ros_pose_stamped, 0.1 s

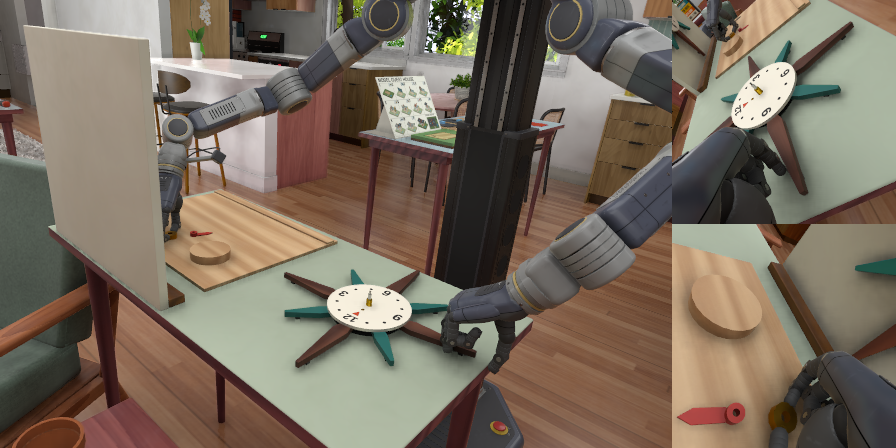R 540 -395 784, 1 0 -100, 78 62 0, 11, tips 18 28 107, 18 64 108, 6 44 65, -10 41 58, -21 40 52. L 431 266 798, 0 0 -100, -13 99 0, 35, tips 15 -12 124, 15 -81 125, 7 -44 75, -10 -40 66, -22 -39 60. Base. Camera 1006 496 1217, -70 -62 -37, -68 73 6
right_pose: {position: {x: 0.5395, y: -0.3953, z: 0.7841}, orientation: {x: 0.436, y: 0.900, z: 0.000, w: 0.003}}
right_gripper: {position: 0.0109}
right_thumb: {thumb_x: 0.0181, thumb_y: 0.0281, thumb_z: 0.1067}
right_index: {index_x: 0.0175, index_y: 0.0642, index_z: 0.1079}
right_middle: {middle_x: 0.0061, middle_y: 0.0438, middle_z: 0.0650}
right_ring: {ring_x: -0.0097, ring_y: 0.0407, ring_z: 0.0580}
right_little: {little_x: -0.0213, little_y: 0.0398, little_z: 0.0525}
left_pose: {position: {x: 0.4312, y: 0.2658, z: 0.7977}, orientation: {x: 0.067, y: -0.998, z: 0.001, w: 0.000}}
left_gripper: {position: 0.0353}
left_thumb: {thumb_x: 0.0152, thumb_y: -0.0122, thumb_z: 0.1243}
left_index: {index_x: 0.0149, index_y: -0.0814, index_z: 0.1250}
left_middle: {middle_x: 0.0065, middle_y: -0.0438, middle_z: 0.0746}
left_ring: {ring_x: -0.0099, ring_y: -0.0403, ring_z: 0.0664}
left_little: {little_x: -0.0215, little_y: -0.0391, little_z: 0.0600}
base: {forward: 0.0000, left: 0.0000, turn_left: 0.000}

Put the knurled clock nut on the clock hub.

right_pose: {position: {x: 0.5391, y: -0.3957, z: 0.7873}, orientation: {x: 0.436, y: 0.900, z: 0.000, w: 0.003}}
right_gripper: {position: 0.0000}
right_thumb: {thumb_x: 0.0183, thumb_y: 0.0368, thumb_z: 0.1031}
right_index: {index_x: 0.0192, index_y: 0.0532, index_z: 0.1029}
right_middle: {middle_x: 0.0061, middle_y: 0.0438, middle_z: 0.0641}
right_ring: {ring_x: -0.0097, ring_y: 0.0409, ring_z: 0.0575}
right_little: {little_x: -0.0210, little_y: 0.0402, little_z: 0.0519}
left_pose: {position: {x: 0.4313, y: 0.2657, z: 0.7977}, orientation: {x: 0.067, y: -0.998, z: 0.001, w: 0.000}}
left_gripper: {position: 0.0357}
left_thumb: {thumb_x: 0.0151, thumb_y: -0.0124, thumb_z: 0.1243}
left_index: {index_x: 0.0149, index_y: -0.0813, index_z: 0.1250}
left_middle: {middle_x: 0.0065, middle_y: -0.0438, middle_z: 0.0747}
left_ring: {ring_x: -0.0102, ring_y: -0.0407, ring_z: 0.0658}
left_little: {little_x: -0.0213, little_y: -0.0391, little_z: 0.0600}
